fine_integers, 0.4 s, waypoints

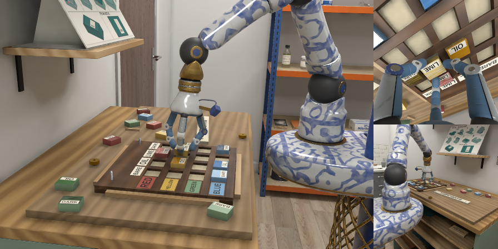R 472 265 67, 8 10 -99, 86 49 12, 38, tips 0 -29 146, 22 12 146, -24 14 146. Base. Camera 334 1241 418, 12 -95 -28, -99 -14 3
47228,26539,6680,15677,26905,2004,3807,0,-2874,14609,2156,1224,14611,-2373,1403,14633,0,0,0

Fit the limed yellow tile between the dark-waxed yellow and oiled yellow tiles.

47133,26592,6258,15825,27079,2953,2323,0,-2683,14552,2123,1195,14601,-2116,1129,14538,1,1,0
